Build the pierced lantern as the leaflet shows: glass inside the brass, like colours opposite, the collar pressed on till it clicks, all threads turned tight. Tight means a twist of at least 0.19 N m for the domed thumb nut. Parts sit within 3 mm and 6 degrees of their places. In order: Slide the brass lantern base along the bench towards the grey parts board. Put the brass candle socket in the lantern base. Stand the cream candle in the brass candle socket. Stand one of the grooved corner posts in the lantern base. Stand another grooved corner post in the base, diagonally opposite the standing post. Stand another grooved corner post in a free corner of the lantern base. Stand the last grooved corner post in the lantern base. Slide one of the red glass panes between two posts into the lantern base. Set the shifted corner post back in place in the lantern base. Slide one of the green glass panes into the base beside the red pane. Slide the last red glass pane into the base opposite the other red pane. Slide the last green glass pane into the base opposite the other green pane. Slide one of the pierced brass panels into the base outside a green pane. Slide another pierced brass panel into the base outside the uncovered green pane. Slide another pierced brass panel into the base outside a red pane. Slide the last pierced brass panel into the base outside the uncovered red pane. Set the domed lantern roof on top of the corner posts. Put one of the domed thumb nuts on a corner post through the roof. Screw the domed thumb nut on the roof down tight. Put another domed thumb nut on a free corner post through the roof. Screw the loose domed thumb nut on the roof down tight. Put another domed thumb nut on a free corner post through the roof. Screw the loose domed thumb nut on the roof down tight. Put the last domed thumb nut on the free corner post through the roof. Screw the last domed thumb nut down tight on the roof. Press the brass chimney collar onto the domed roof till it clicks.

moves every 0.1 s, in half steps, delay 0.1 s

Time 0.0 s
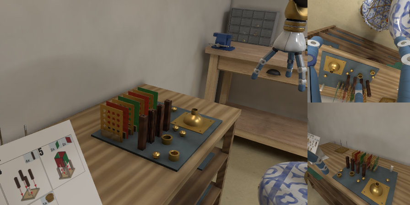C523 R602562458499600500436500423142t500418647i571541647m429541647e625483382

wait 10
R500494500
R500480500e500482500
R500464500e500464500
R500454500e500454500
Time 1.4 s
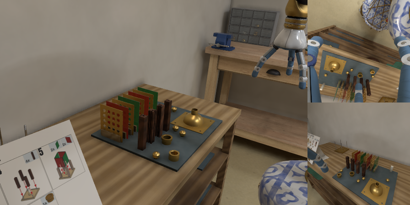C523 R602558458499600500436500423142t500418647i571541647m429541647e625479382

R500448500e501456499
R500450500e500458500
R500458500e500458500
R500468500e499458501
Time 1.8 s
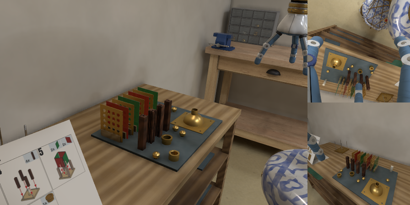C523 R602548458499600500436500423142t500418647i571541647m429541647e625470381

R500480500e497466503
hold
hold
hold
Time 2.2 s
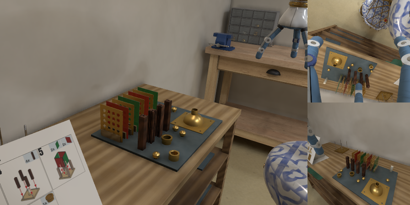C523 R602546458499600500436500423142t500418647i571541647m429541647e625466382

hold
hold
B502502501
B507507503
B515515505
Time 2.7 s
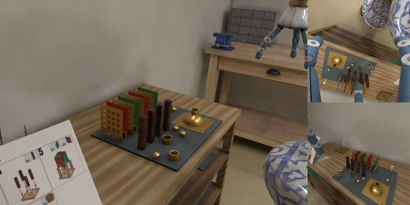C523 R601545458499600500436500423142t500418647i571541647m429541647e623466382

B523523507
B530530510
R497500500 B535536512
B539540514
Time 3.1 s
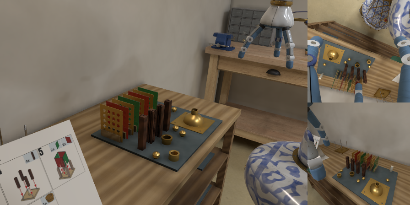C523 R581545455499600500438500421142t500418647i571541647m429541647e606466380

B542544515
B545547516
B546548516
B546547516
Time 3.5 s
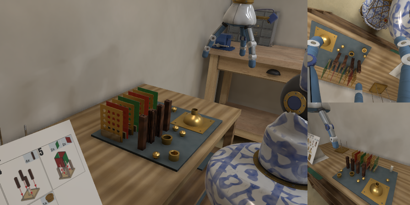C523 R550545450499600500442500419142t500418647i571541647m429541647e579466375

B545546516
B542544515
B538540513
B533534511
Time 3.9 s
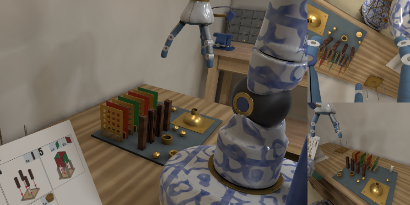C523 R521546443500600500446500416142t500418647i571541647m429541647e553466370

B528528510
B521521507
B513513505
B506506502
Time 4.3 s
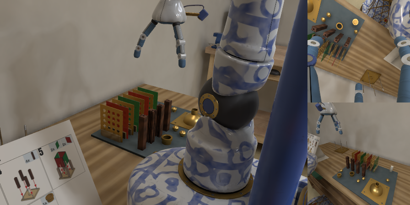C523 R507546440500600500447500415142t500418647i571541647m429541647e541466368

hold
hold
hold
hold
R487494497500496500500
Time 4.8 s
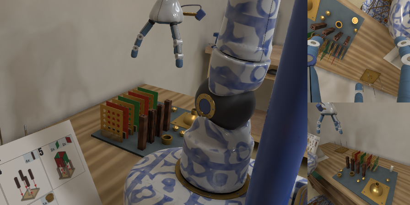C523 R506545439499600500448500415142t500418647i571541647m429541647e539466367

R472490494500492500500
R447504489500486500500
R425524484498480501500
R410536478498476501500
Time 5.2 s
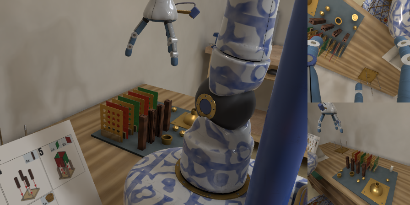C523 R498546438500600500454500411142t500418647i571541647m429541647e537466370

R404540478500474503500
R401540477500472503500
R399540477500472503500
R399540477500472503500
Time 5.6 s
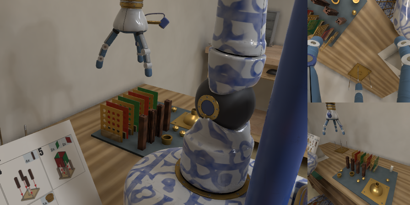C523 R478554433499600499472499404142t500418647i571541647m429541647e529466377

R399542477500472503500
R400540478500472503500
R400540479500472503500
R400540478500472503500
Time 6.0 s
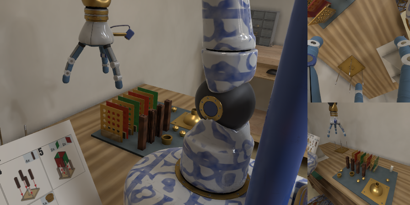C523 R456563428499600498493498400142t500418647i571541647m429541647e516469386

R400542478500472503500
R400542479500472503500
R399540477500472503500
R400540478500472503500
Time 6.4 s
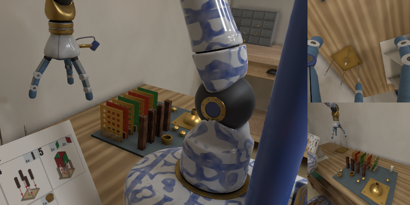C523 R435572422499600497514497401142t500418647i571541647m429541647e500476393

R400540479501472504500
R400540479501474504500
R399540477500474503500
R398542480500472503500
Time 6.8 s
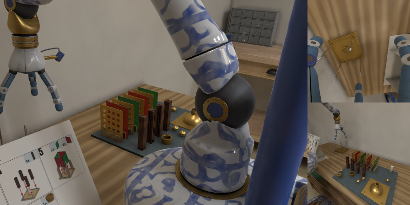C523 R414580417499600497533497406142t500418647i571541647m429541647e484488397

R401540480500472503500
R410536481501474504500
R422534484501478504500
R443528490500486503500
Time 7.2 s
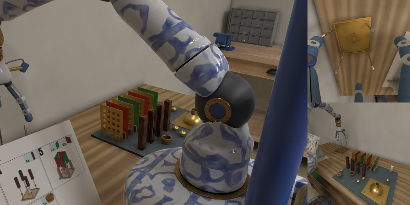C523 R394589413499600496551497414142t500418647i571541647m429541647e469504398

R464522493500492503500
R483512498501496502500
R496504501501498502500
hold
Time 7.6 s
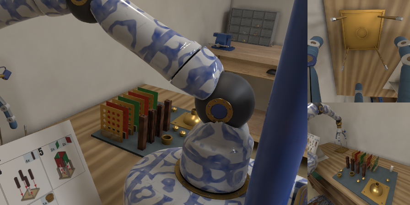C523 R387593411498600496556497417142t500418647i571541647m429541647e465510398

R501498502
hold
hold
Rt500485492i512507493m505497500
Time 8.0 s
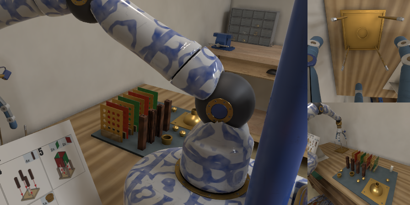C523 R387593411498600496556498417142t500418647i571541647m429541647e466509398

Rt500479487i517510489
Rm506497499
Rm505497499
hold
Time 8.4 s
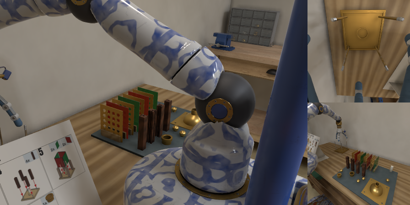C523 R387593411498600496556498417142t500398635i586550637m436537647e466509398

Rt500499500m502499500
hold
hold
hold
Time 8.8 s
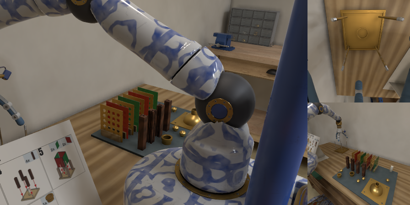C523 R387593411498600496556498417142t500397634i587551636m439535646e466509398

R512504493
R521514488
R518536490500498500500
R507556496
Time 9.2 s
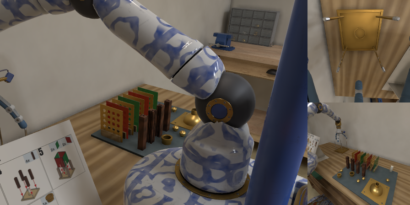C523 R390596410498600496556498417142t500397634i588551636m439535646e467507398

R500572500
R500576500
R502580499
R502580499
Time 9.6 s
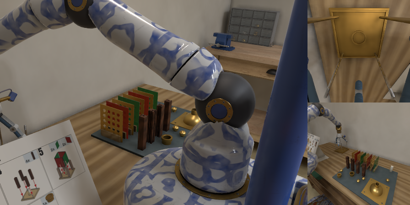C523 R390613410498600496556498417142t500397634i588551636m439535646e463514400

R500578500
R500574500
R500560500
R500546500
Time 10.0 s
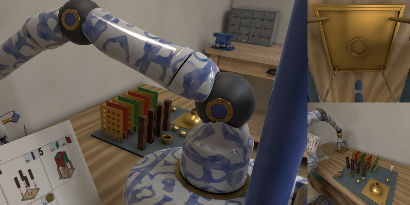C523 R390628410498600496556497417142t500397634i588551636m439535646e460523401

R500536500
R500528500
R500514500
hold
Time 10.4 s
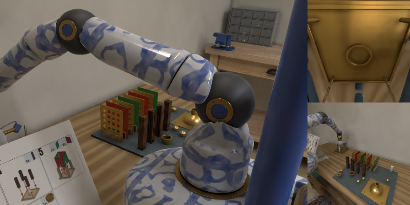C523 R390634410498600496556498417142t500397634i588551636m439535646e459527401

hold
R500500500i500499501
hold
R504500505i499499501
R507498512
R508498519i498499501
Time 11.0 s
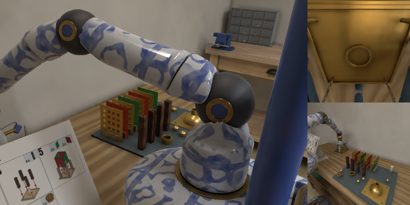C523 R391634410498600496556498417142t500397634i588551636m438536646e459527402

R511500522m502499501
R513500525m507495503
R514498530500502500500m515491504
R512498531500506500500i500499500m524486506
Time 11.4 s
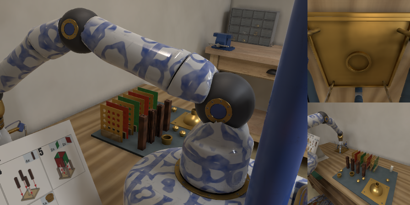C523 R392634413498600496556498417142t500397634i587551636m427542643e460526403

R514498533500510500500i501499500
R515496537498514501500i502499499
R517496540498518501500t500501500i501500499
R518498542500518500500i500501500e509492511
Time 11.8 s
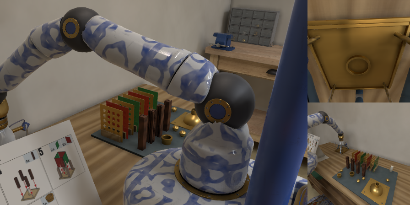C523 R393634416498600496551498414142t500396634i588550636m424548641e461526405

R521498542500520500500t500502500e508492509
R520498540500520500500t500502501
R521498542500520500500
R523498541498522501500
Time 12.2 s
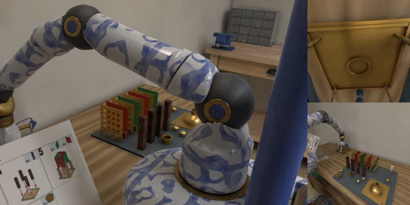C523 R396634421498600496541498409142t500397634i588551636m424548641e462525406

R524498539498522501500
R524500539500522500500
R527502540500522500500
R530504540502524499500
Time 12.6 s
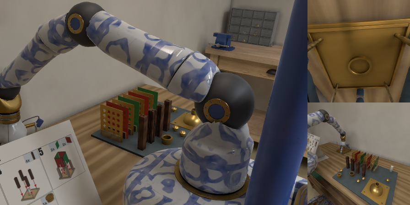C523 R398633425496600496531497405142t500400636i588551636m425548641e463523408

R533506537502524499500
R533506537502524499500
R533508537502526499500
R535506536502526499500
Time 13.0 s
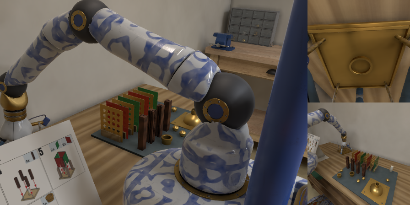C523 R401633428496600496520497402142t500400636i588551636m424547641e465521409

R536506535502526499500
R538506537502524499500
R538506534502524499500
R538506534502524499500
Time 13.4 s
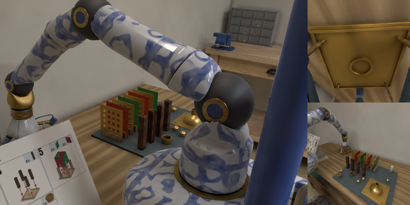C523 R404633432495600497507497400142t500400636i588552635m424548641e466519410

R539506532502524499500i499498501
R541506531502524499500i499496501
R540506530500524500500i499495502
R541506528500524500500i499494502
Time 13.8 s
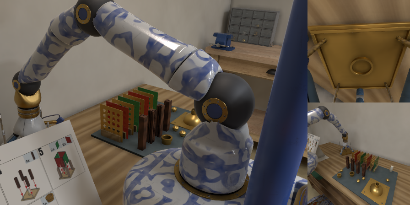C523 R408633435495600498495498400142t500400636i588552635m424548640e468517411

R541506528502522499500i499493503
R543506527500522497500i498493504
R544506526499522498500
R544506526500522500500
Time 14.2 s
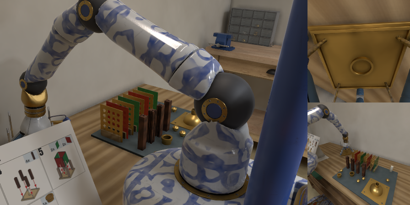C523 R412633437495600498483497402142t500400636i589550636m424548640e469515412

R545506523502522499500
R543508521502522499500
R545508520501522502500
R546506519502522499500
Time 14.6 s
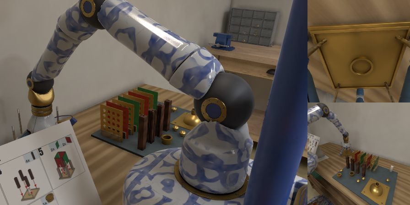C523 R416633439495600498471497404142t500400636i589550636m424548641e471513412

R548506518502522499500
R547508516501522502500i498502500
R548508515502522499500i497503499
R547506513502522499500
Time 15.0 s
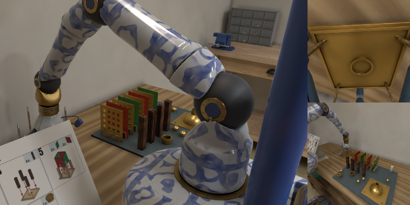C523 R421633441495600499459497409142t500400636i588552636m424548640e472511412

R546506509502522499500i498499500
R548506508500522500500i500496501
R548506508500522500500i502493502
R548506508502522499500
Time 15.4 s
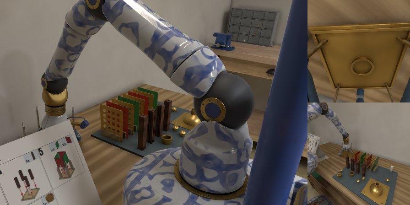C523 R426633442495600500449497414142t500400635i586553635m424549640e473509412

R548506505502520499500
R547506503500520500500
R548506502500522500500i499498502
R547506500500522500500i498498503
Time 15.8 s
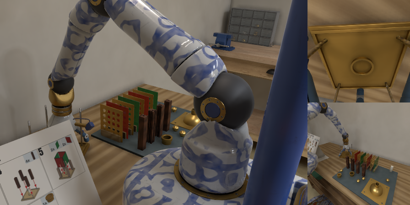C523 R430633442495600500439497421142t500400635i589551635m424549640e475506412

R546506499500520500500i497497504
R546506496502520499500i496495505
R547506495502522499500i495494505
R546506493500522500500i495492504
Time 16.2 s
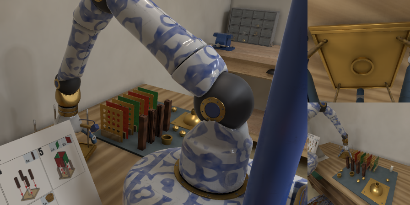C523 R435633442495600501430497429142t500400635i588552636m424548640e476504411

R545506492500520500500
R548506489502518499500i500498499
R553506485502518499500i500498499
R553506483i501497500
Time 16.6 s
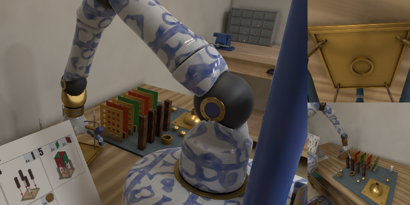C523 R440633442495600501422497437142t500399635i587552635m424548640e478502411

R552506481i501495501
R543506483i502493502
R534506488i503491502
hold
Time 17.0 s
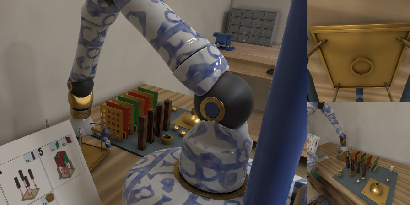C523 R445633440495600502420497440142t500399635i588552635m423547641e479500411

hold
hold
hold
hold
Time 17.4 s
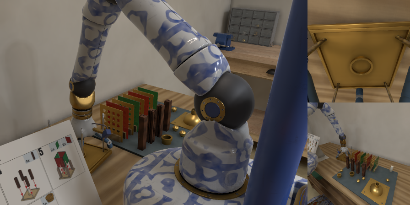C523 R446633439495600502419497441142t500399635i590549635m424546641e479500411

R510506497i495504501
R503506500500500497500t500501500i492506502
R500508503i489508502
R497508503i492505502
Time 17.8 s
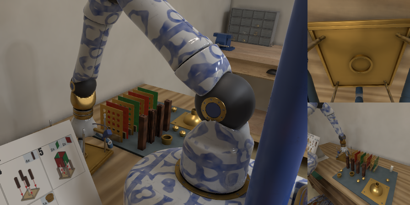C523 R446633440494600503420497441142t500399635i585553636m429542643e479500411

Ri497500502
Ri505493501
Ri511487499
Ri514485497
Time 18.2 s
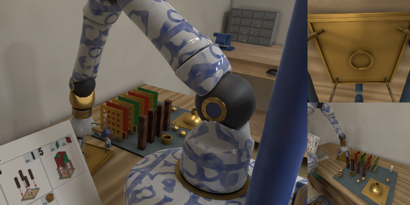C523 R445633440493600503420496441142t500400635i585553637m434538645e479500411

Rt500491494i510498495m492505499
Ri505510492m483510493
Rt500493495i499514494m478513488
Ri497508498m480512486
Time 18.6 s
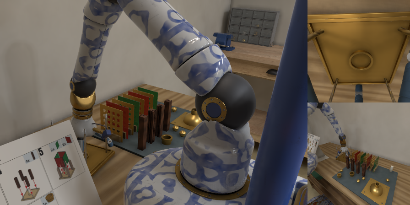C523 R446634440494600503419497441142t500392630i596552631m423545642e479501411

Ri499503499m493504496
Ri502500498m502498503
Ri504500496m506496506
R500500500m505497504
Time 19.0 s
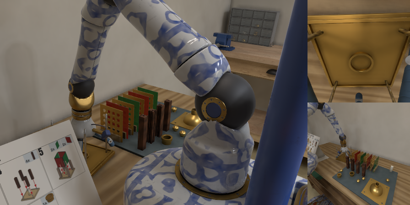C523 R446634440496600502419498441142t500390628i591555633m412551635e478501411

hold
hold
R500480497t500533518i475485513m517490508e501486486
R498458494t500539518i470482513m522487507
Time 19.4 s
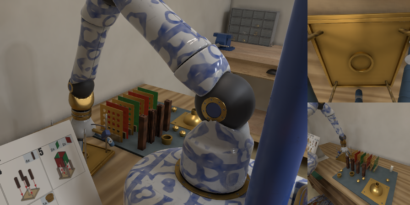C523 R446634440496600502419498441142t500392630i591553634m418548639e478500410

R498432494t500532512i475485509m520488505
R500414500t500507504i495496503m514492501
R501398502t500492501i505503501m512493501
R502390499m512493500
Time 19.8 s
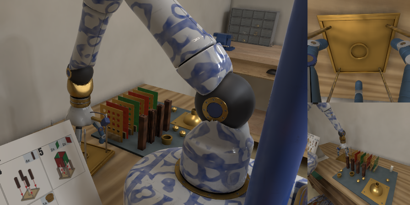C523 R445618439495600502419498441131t500425647i568539646m442534646e485489402

R500396500m511493500
R500408500m511494500
R500430500m511494500
R500454500m511494500
